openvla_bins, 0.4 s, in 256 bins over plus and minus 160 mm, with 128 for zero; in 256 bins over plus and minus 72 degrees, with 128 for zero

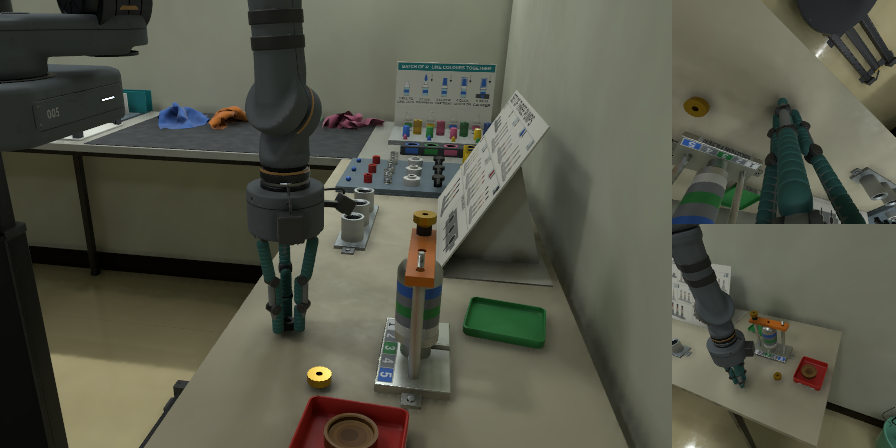R -67 135 799, -1 93 36, -94 -13 31, 18. Base. Camera 429, 1 -93 -36

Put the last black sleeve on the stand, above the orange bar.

142 97 105 128 123 126 25 128 128 128
